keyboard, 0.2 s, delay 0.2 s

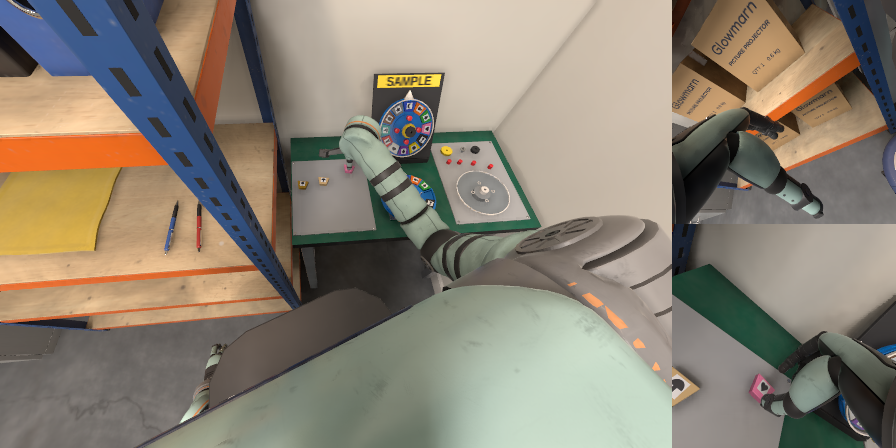R 62 549 482, 0 100 0, 9 0 100, 20, tips 13 17 104, 13 62 105, 6 37 62. L -279 822 -46, 0 100 0, 42 -1 -91, 81, tips 13 10 103, 18 -89 104, 3 -90 105. Base. Camera 903, 4 89 45, 100 -4 0

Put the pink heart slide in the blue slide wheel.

-
